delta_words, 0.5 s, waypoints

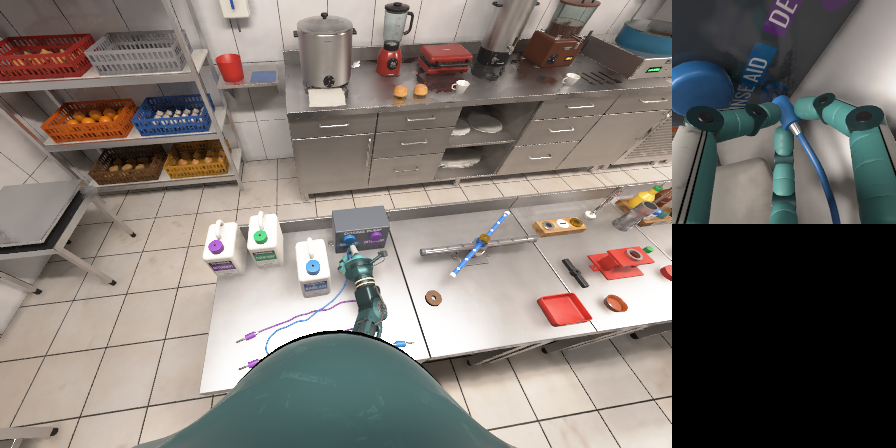R 50 791 463, -21 57 79, 8 82 -57, 16, tips 0 -12 148, 17 10 151, -16 9 151. Base. Camera 829, 0 79 61, 100 0 0

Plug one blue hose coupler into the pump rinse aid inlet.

R right 2 near 17 open 1t500497502i499499499m499500500 B500500500
